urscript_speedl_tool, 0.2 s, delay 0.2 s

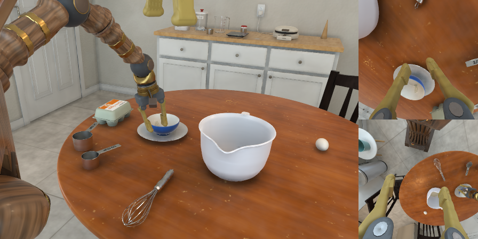R -15 36 431, 0 100 -1, -39 1 92, 100. L -65 439 938, 21 98 6, -86 21 -46, 37. Camera 553, 1 41 91, 100 -3 0

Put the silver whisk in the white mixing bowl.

speedl(in_tool([0.000, 0.000, 0.000, 0.00, 0.00, 0.00]), a=5) # right
rq_move(0) # right
speedl(in_tool([0.117, -0.003, 0.013, -0.16, 0.04, 0.69]), a=5) # left
rq_move(149) # left
